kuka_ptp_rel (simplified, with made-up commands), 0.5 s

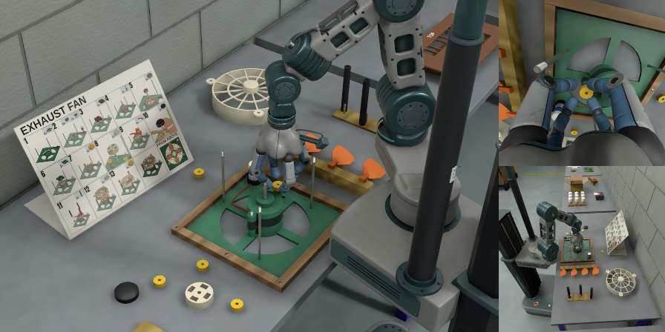R joints 32 -86 4 135 0 41 -13, 359 130 894, 0 0 -100, 39 92 0, 32, tips 0 -25 157, 25 0 158, 0 27 158, -25 0 157. Torso joints 578. Base. Camera -609 1089 2024, 58 -52 -63, -67 -74 0

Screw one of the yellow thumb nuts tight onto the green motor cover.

PTP_REL {A1 -1.22, A2 -0.46, A3 1.49, A4 0.24, A5 0.04, A6 -1.65, A7 -4.84}
GRIP(27.3)
SET_thumb({thumb_x 0.0, thumb_y 5.2, thumb_z -2.0})
SET_index({index_x -9.1, index_y 0.0, index_z -2.8})
SET_middle({middle_x 0.0, middle_y -9.2, middle_z -2.9})
SET_ring({ring_x 9.3, ring_y 0.0, ring_z -3.0})
